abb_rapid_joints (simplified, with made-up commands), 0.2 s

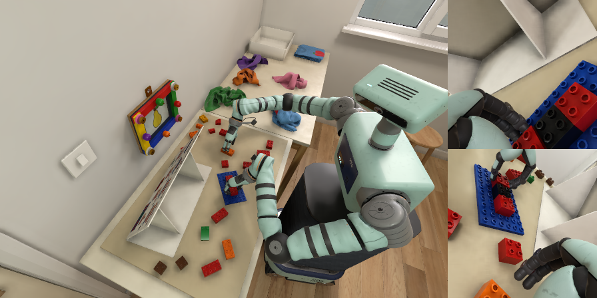R joints 53 52 -31 95 105 -82 -5, 556 -181 58, 0 0 -100, 40 92 0, 41, tips 13 12 105, 18 66 105, 3 66 106. L joints 65 26 -56 107 76 -142 147, 511 45 37, 0 0 -100, -93 -37 0, 26, tips 13 -20 104, 17 -58 105, 3 -59 105. Torso joints 166. Base. Camera 539 528 868, 4 -65 -76, -99 -14 6
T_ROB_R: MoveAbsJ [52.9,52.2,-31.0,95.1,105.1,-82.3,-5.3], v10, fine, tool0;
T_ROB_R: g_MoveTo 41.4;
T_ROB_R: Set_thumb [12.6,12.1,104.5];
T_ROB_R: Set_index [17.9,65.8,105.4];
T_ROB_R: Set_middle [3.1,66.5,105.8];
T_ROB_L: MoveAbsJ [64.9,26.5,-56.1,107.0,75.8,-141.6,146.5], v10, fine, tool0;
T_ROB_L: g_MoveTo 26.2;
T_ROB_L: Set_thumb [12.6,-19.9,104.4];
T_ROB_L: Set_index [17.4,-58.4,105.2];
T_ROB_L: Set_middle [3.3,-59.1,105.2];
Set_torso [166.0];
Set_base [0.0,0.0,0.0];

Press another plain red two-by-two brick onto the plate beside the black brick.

T_ROB_R: MoveAbsJ [53.0,52.1,-31.1,94.9,105.1,-82.4,-5.3], v10, fine, tool0;
T_ROB_R: g_MoveTo 41.6;
T_ROB_R: Set_thumb [12.8,12.2,104.5];
T_ROB_R: Set_middle [3.2,65.9,105.5];
T_ROB_L: MoveAbsJ [64.3,26.6,-56.6,106.5,73.8,-139.6,145.1], v30, fine, tool0;
T_ROB_L: g_MoveTo 11.3;
T_ROB_L: Set_thumb [14.6,-40.7,98.2];
T_ROB_L: Set_index [17.0,-44.1,101.2];
T_ROB_L: Set_middle [3.6,-52.0,103.2];
